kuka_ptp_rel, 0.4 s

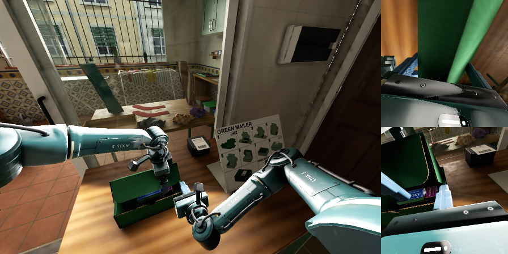R joints 65 39 -118 119 -26 -89 114, 465 -142 97, 97 -1 -26, 0 -100 1, 0. L joints 101 -4 -118 71 -78 63 -18, 507 -68 138, 16 -1 -99, 99 0 16, 110. Torso joints 408. Base. Camera 112 -34 581, 81 -32 -50, -37 -93 0

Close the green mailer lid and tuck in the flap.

R: PTP_REL {A1 0.36, A2 1.81, A3 0.00, A4 1.59, A5 1.09, A6 1.51, A7 -0.75}
L: PTP_REL {A1 3.81, A2 2.11, A3 4.92, A4 3.90, A5 6.89, A6 7.71, A7 0.24}
L: GRIP(109.8)
